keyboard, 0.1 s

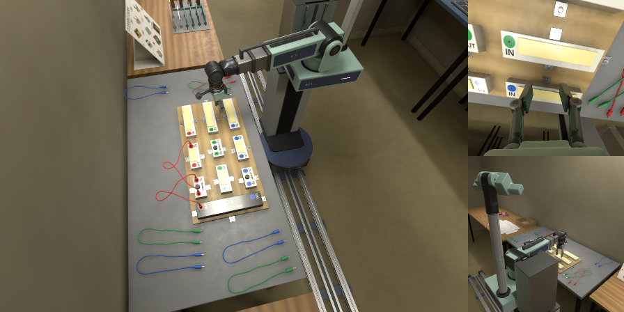R -72 994 896, 6 100 1, -42 2 91, 49. Base. Camera 1096, 0 86 52, 100 0 0

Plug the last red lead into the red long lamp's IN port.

> d2 f2 w24 i1 l3
